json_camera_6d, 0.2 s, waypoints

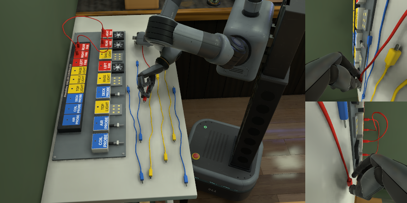R -56 -318 1666, -11 -18 98, -98 -12 -14, 18, tips 17 29 124, 25 64 125, 6 64 125, -13 40 67. L -30 -31 1364, -6 100 -8, 98 7 17, 0, tips 14 -38 125, 24 -59 127, 6 -45 122, -14 -44 56. Base. Camera 1040, 0 -67 -74
{"right": {"position": [-0.056, -0.318, 1.666], "rotation": [-0.141, 0.976, 0.167, -0.984, -0.119, -0.136], "gripper": 0.018, "thumb": [0.017, 0.029, 0.124], "index": [0.025, 0.064, 0.125], "middle": [0.006, 0.064, 0.125], "ring": [-0.013, 0.040, 0.067]}, "left": {"position": [-0.030, -0.031, 1.364], "rotation": [-0.175, 0.069, 0.982, 0.983, 0.072, 0.170], "gripper": 0.000, "thumb": [0.014, -0.038, 0.125], "index": [0.024, -0.059, 0.127], "middle": [0.006, -0.045, 0.122], "ring": [-0.014, -0.044, 0.056]}, "base": [0.000, 0.000, 0.000]}

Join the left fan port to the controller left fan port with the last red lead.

{"right": {"position": [-0.056, -0.313, 1.671], "rotation": [-0.141, 0.976, 0.165, -0.983, -0.119, -0.137], "gripper": 0.016, "thumb": [0.017, 0.032, 0.124], "index": [0.024, 0.061, 0.125], "middle": [0.006, 0.061, 0.125], "ring": [-0.013, 0.040, 0.067]}, "left": {"position": [-0.030, -0.031, 1.364], "rotation": [-0.174, 0.069, 0.982, 0.983, 0.072, 0.169], "gripper": 0.000, "thumb": [0.020, -0.068, 0.112], "index": [0.023, -0.036, 0.119], "middle": [0.006, -0.039, 0.119], "ring": [-0.014, -0.044, 0.056]}, "base": [0.000, 0.000, 0.000]}
